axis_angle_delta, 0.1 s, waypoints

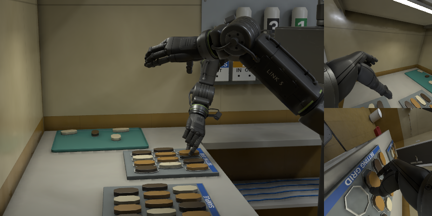R 332 -282 837, 38 -17 -91, 38 93 -1, 20, tips 12 17 105, 12 62 105, 5 37 53, -9 35 47, -18 35 43. L 575 9 1152, -9 -78 -62, -87 36 -33, 81, tips 13 10 103, 18 -89 104, 3 -89 105, -11 -90 102, -24 -88 86. Base. Camera 1124 960 1256, -48 -86 -19, -87 49 0

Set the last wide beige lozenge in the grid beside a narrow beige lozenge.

right position: 0.0 0.7 -0.3; rotation: 0.37 -0.90 0.25 0.4; gripper: 0.6; thumb: 0.1 1.2 -0.2; index: 0.1 -1.1 -0.2; middle: 0.0 0.0 0.0; ring: 0.1 -0.1 0.1; little: 0.1 -0.1 0.1
left position: -0.1 0.0 0.0; rotation: -0.81 -0.58 0.04 0.1
base: 0.0 0.0 0.0
